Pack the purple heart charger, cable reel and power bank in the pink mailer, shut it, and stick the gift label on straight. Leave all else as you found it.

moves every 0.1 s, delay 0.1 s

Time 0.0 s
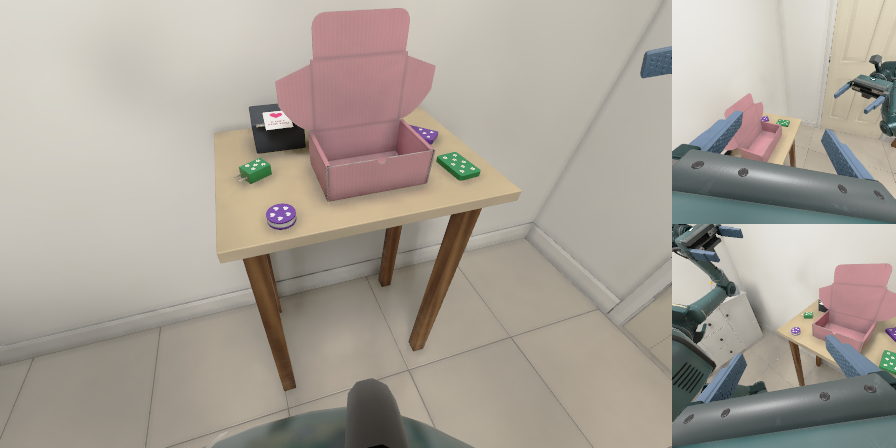C543 R565521308414534537539499592110e624572262 L485490315574525562555531422110e396531297 E506543

hold
R500498500 L500498500
R500492500e500493500 L500493500e500493500
R500485500e500485499 L500486500e500485500
R500479500e500479500 L500479500e500479500
R500475500e501476502 L500474500e501475501
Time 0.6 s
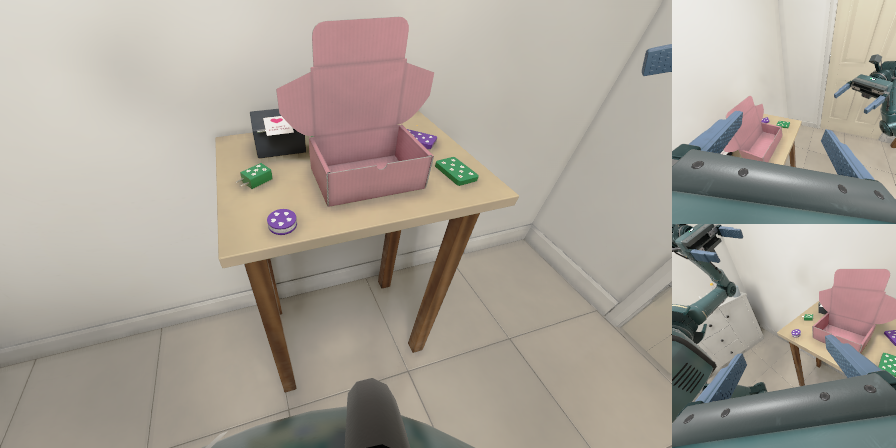C543 R565521308414534537539498592110e624571262 L485490315574525562555531422110e397531297 E506543

R500476500e501476502 L500475500e502476501
R500478500e501479500 L500479500e501479500
R500481500e500481500 L500481500e500481500
R500482500e500482500 L500481500e500481500
R500483500e500483499 L500483500e499483500
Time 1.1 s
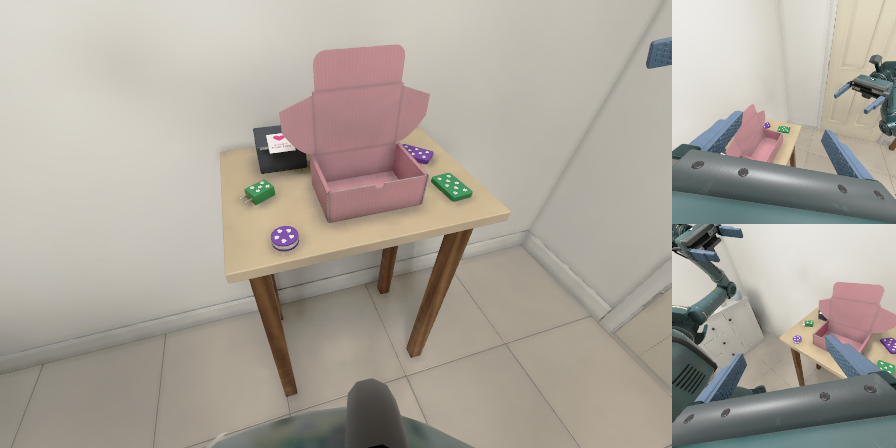C543 R565519308414534537539499592110e625570262 L486488315574525562555531422110e397530297 E506543

R500482500e500482499 L500483500e499482500
R500480500e500481500 L500481500e500481500
R500481500e500481500 L500481500e500481500
R500483500e499482499 L500482500e499482500
R500487500e498486497 L500487500e497485498
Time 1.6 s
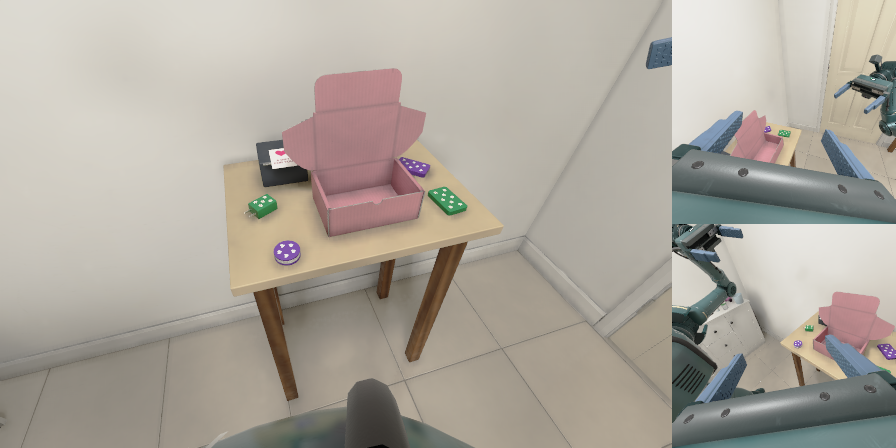C543 R565520308414534537539499592110e625571262 L486488315574525562555531422110e397531297 E506543

L500494500
R500499500
hold
hold
hold
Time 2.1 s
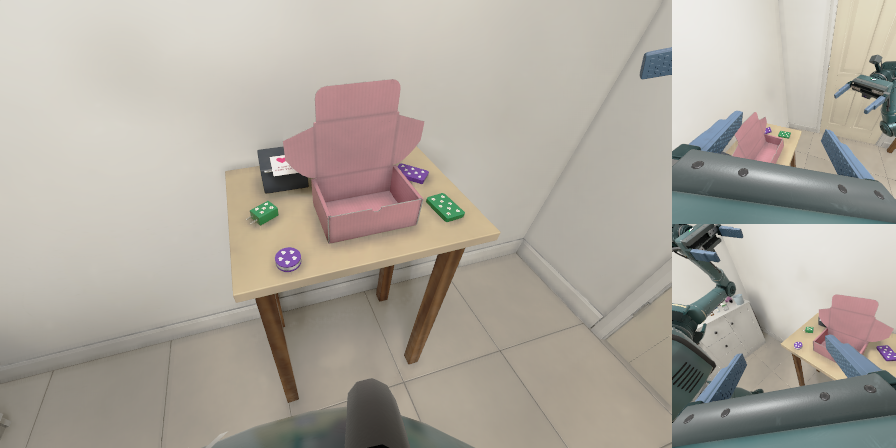C543 R565521308414534537539498592110e624572261 L486490315574525562555531422110e396532297 E506543

hold
B502498502
B505495507
B509491512
B514487518
B518483523
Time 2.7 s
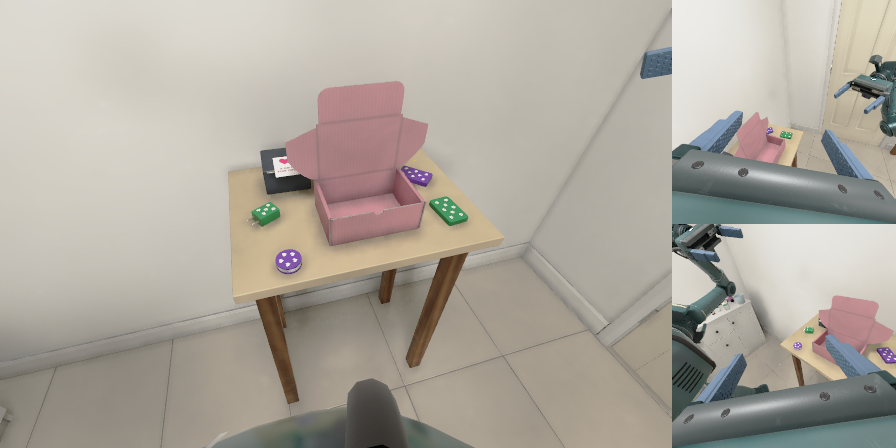C543 R565521308414534537539498592110e624572262 L486490315574525562555531422110e396532297 E506543

B522479529
B525476533
B529474536
B532472540
B534469544
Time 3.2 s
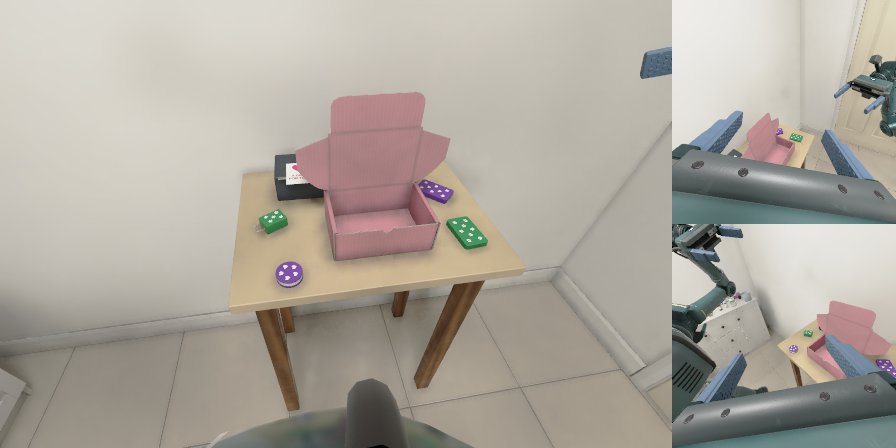C543 R565521308414534537539498592110e623572258 L486490315574525562555531422110e396532297 E506543

B536467546
B538465549
B539465550
B540465551
B540464551
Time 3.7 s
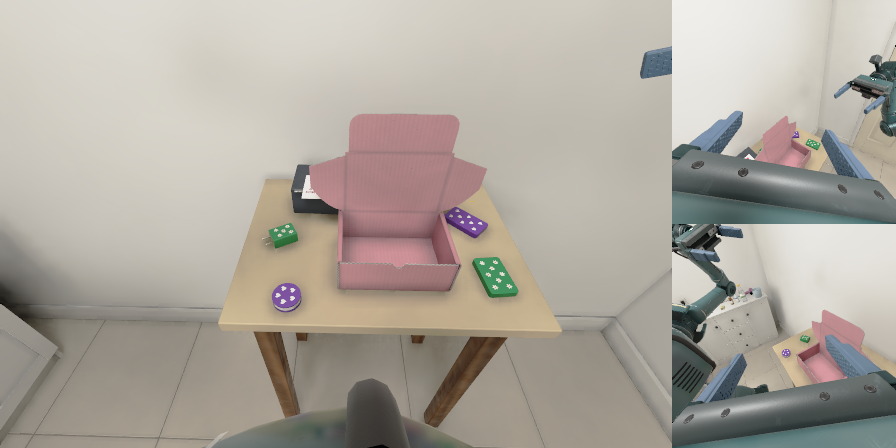C543 R565521308414534537539499592110e623572257 L486490315574525562555531422110e395532297 E506543

B540464551
B539465549
B537467546
B535468545
B532471542
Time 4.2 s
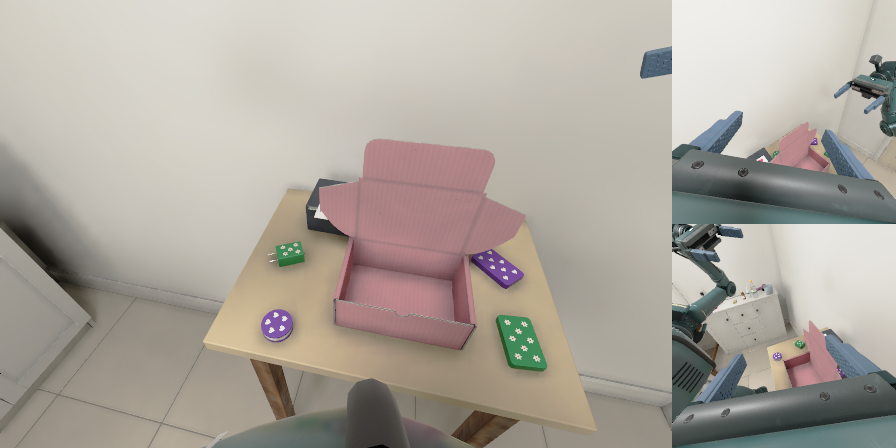C543 R565521308414534537539499592110e623572258 L486490315574525562555531422110e396532297 E506543

B529473538
B527475535
B524478531
B520482526
B515486520
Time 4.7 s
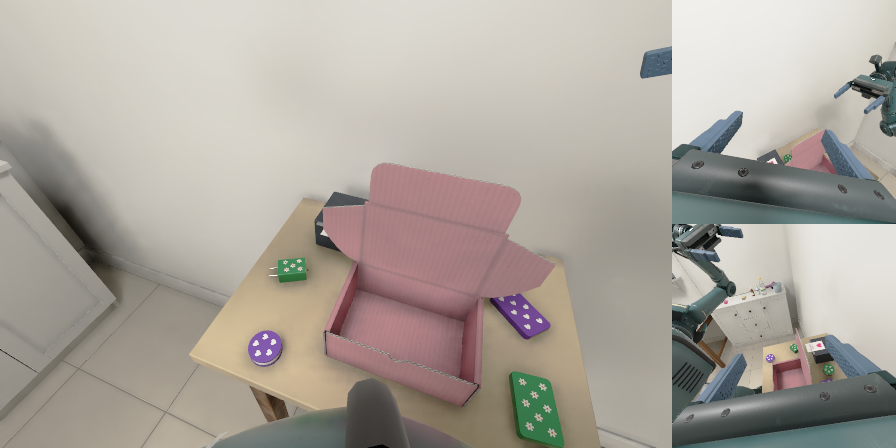C543 R565522308414534537539499592110e624572261 L486490315574525562555531422110e396531297 E506543

B511489515
B507493509
hold
hold
hold
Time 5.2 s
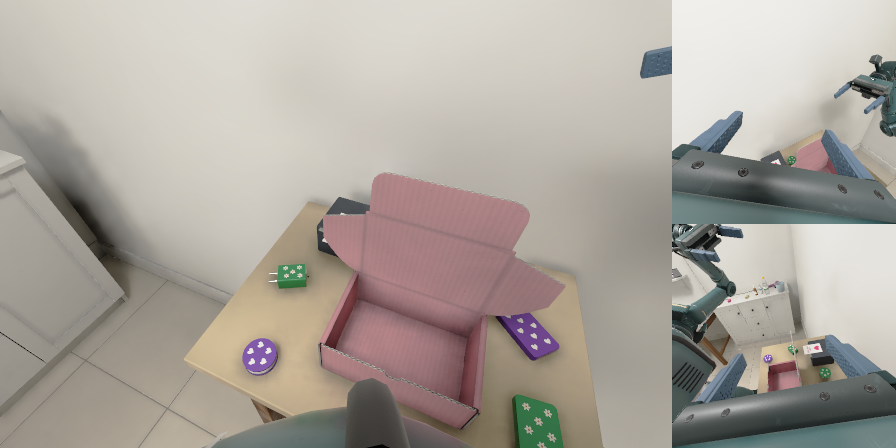C543 R565521308414534537539499592110e624572261 L486490315574525562555531422110e396531297 E506543

hold
hold
E494503
E475513
E454524
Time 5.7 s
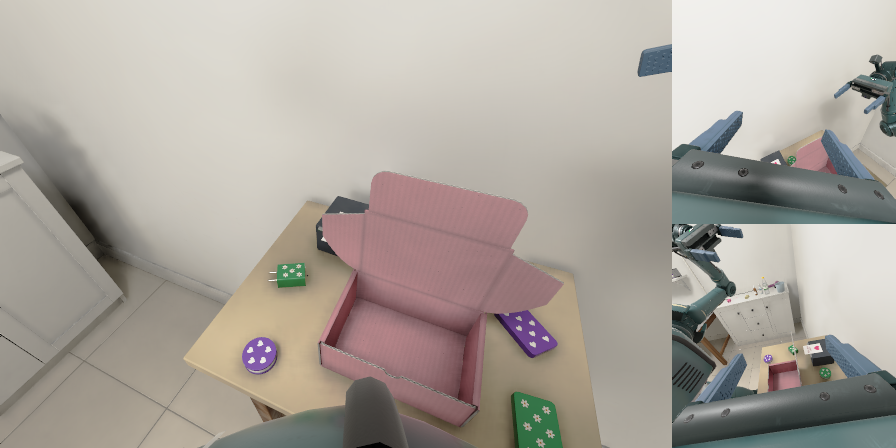C543 R564521309413534536538499593110e624572263 L484490315573525563556531423110e395531295 E505543

E445529
E457522
hold
hold
hold
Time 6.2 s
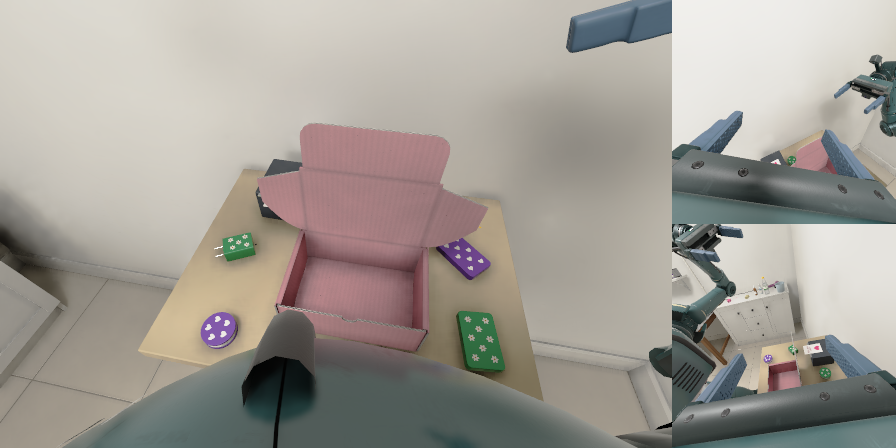C550 R545519322407534516517499599110e613569290 L466488310558525578572531437110e383529271 E492550

hold
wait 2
R504514501498503498478 L497516499497504502476
R509529502497507496500 L494533499495507504500
R511541502496509495500 L492545498493510505500
R513547502495511495500e501529469 L491552497491512505500
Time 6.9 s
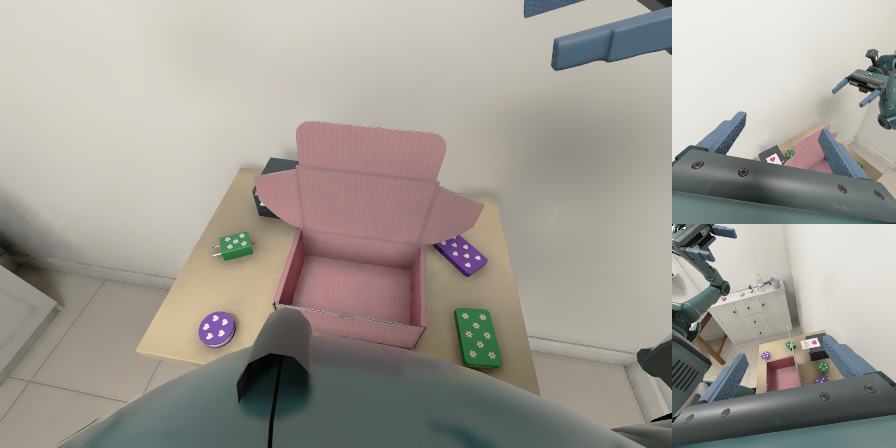C550 R547527322410538521523501597095e615576282 L464497309562531572566530431091e380538266 E492550

R515551503494511494500e498530467 L490556497491512505500
R515552503494511493500e496528466 L489557497491511505500
R515551503495511493500e493526466 L490556497491511506500
R515551503495512493500 L490555497492511505500
R515550503496512493500 L490555496492510505500
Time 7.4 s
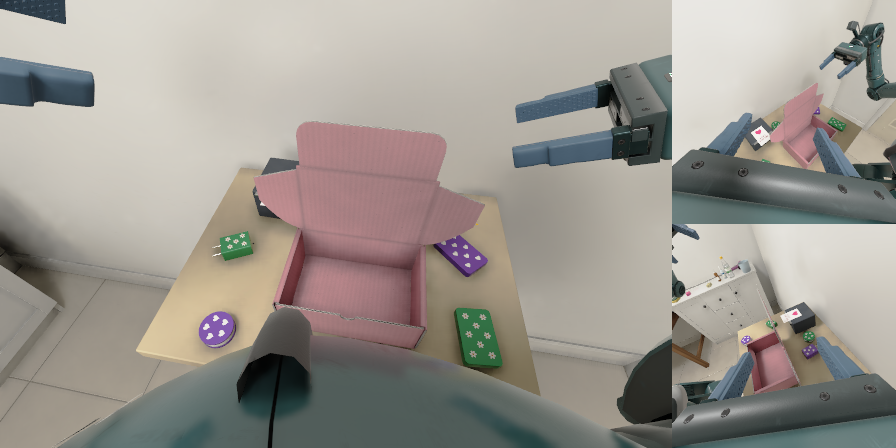C550 R555553324420549533542506591088e613589267 L459525308571546553548523415086e375553252 E492550

R515551502496512493500 L491556494492509505500
R514550503496512493500 L492555493493509504500e501519475
R514551503496513493500 L493555492494509503500
R514551504496514493500 L494555491494508503500
R514549505496514492500e483511469 L495554490494507503500
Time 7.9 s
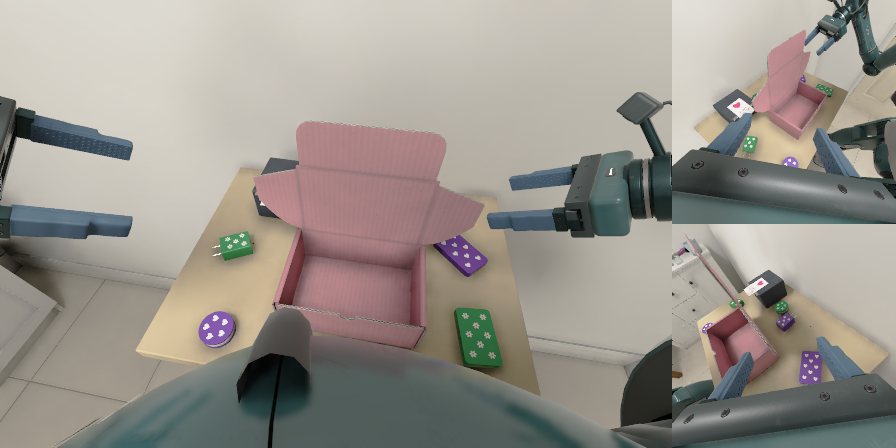C550 R564584325438563547565506576088e605601242 L454558304576558531529513405086e375566233 E492550

R512545505497514492500e483509475 L494554491494506503500
R510538505497513493500e486507480 L494554491495506503500
R507530505497512495500e489505488 L494555491495506503500
R504520505498509496500 L493553492495506502500
R501511503499505497500 L493549493496506502500
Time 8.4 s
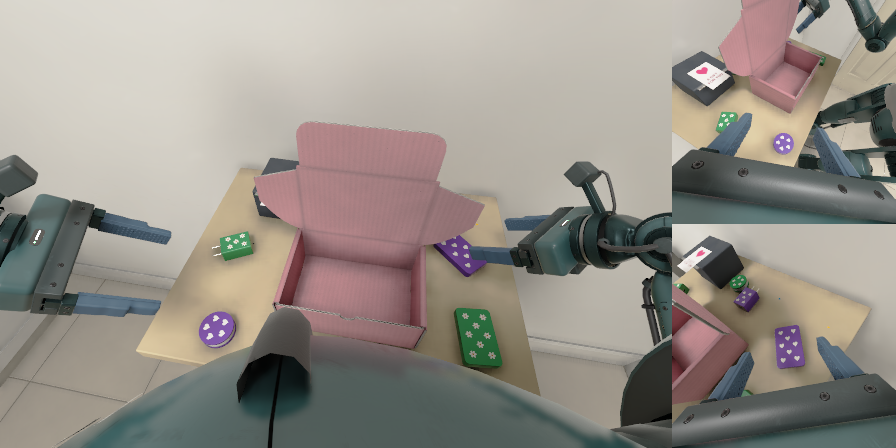C550 R569605328459572556581501558088e598604233 L451589299576564516517505402086e378573224 E492550

L495542494497505502500
L496532495498503501500
L497523497498502501500
L498512498
L499503500
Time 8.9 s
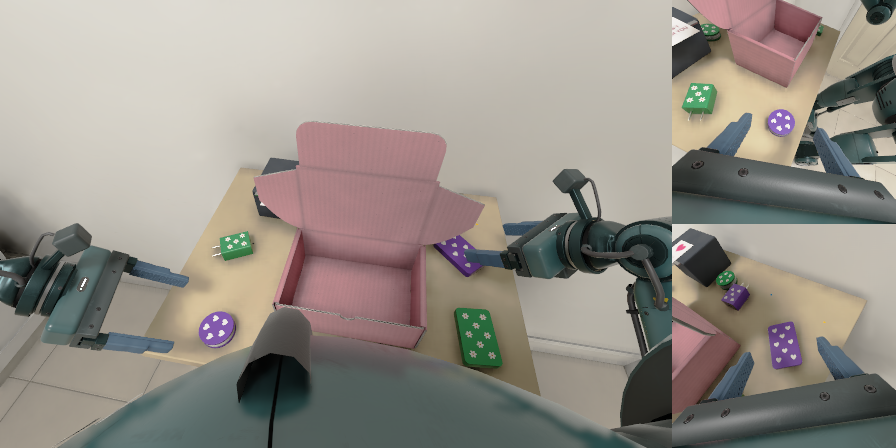C550 R569607328462573557583500556088e598604233 L449607296575565507509500400086e380577222 E492550

hold
hold
hold
R494513506
R488526512
R486529514
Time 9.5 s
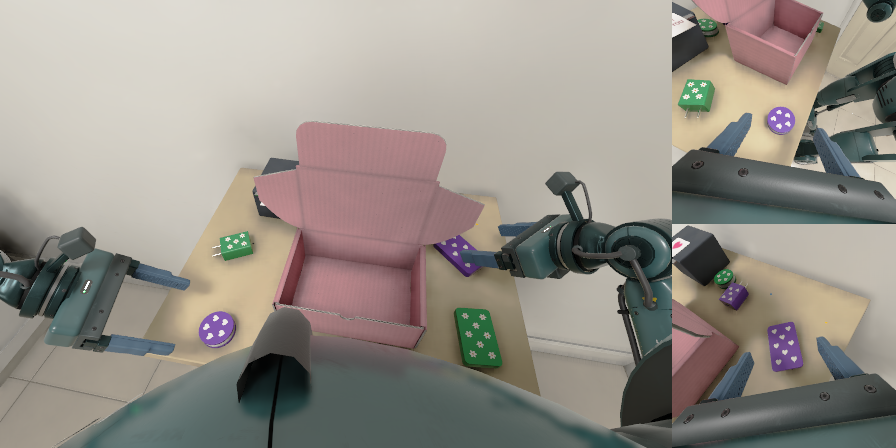C550 R566612331462573556583500556088e595606233 L448607296575566507509500400086e380577222 E492550

R488526512
R491521510
R494515507
R498508504
R500502501
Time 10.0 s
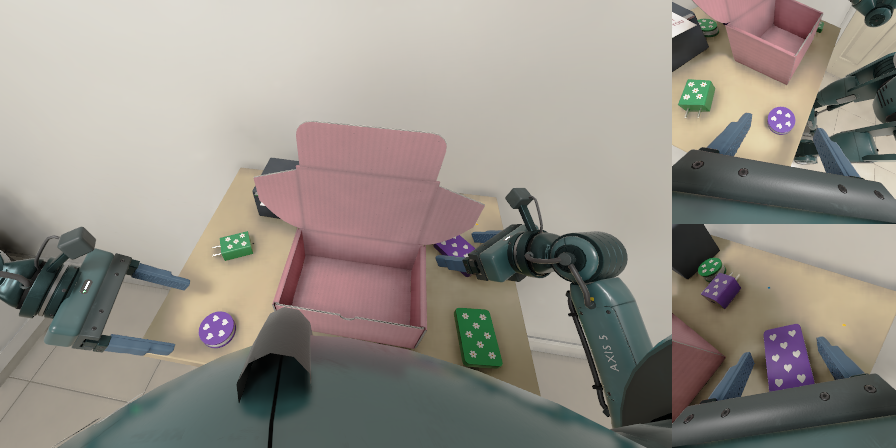C550 R562622336462573556583500556088e592608235 L448607296575566507509500400086e380577222 E492550

hold
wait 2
R500500500500500500460
R500500500500500500460
R500500500500500500463
hold
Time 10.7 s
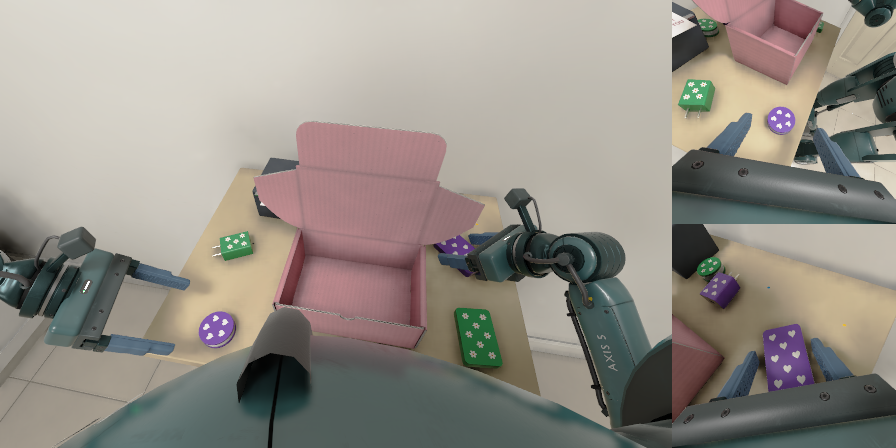C550 R562622336462573557583500556069e592608235 L448607296575566507509500400086e380577222 E492550

hold
hold
hold
hold
R500493499500499501500
R499480499499497501500e506499511
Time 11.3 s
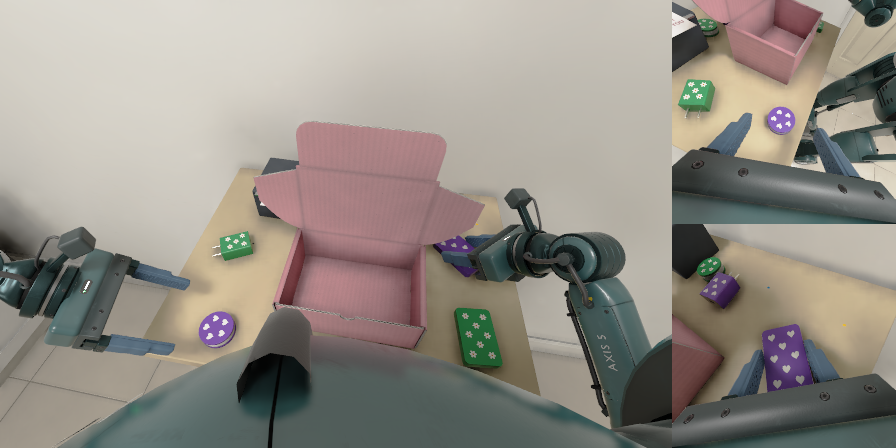C550 R562622336462573556583500556055e592608235 L448607296575566507509500400086e380577222 E492550

R498473494497490504500e514495516
R496475484494480507500e522489516
R494478472492474510500e523487511
R491477462492472511500e520489505
R486476455493472511500e514492501
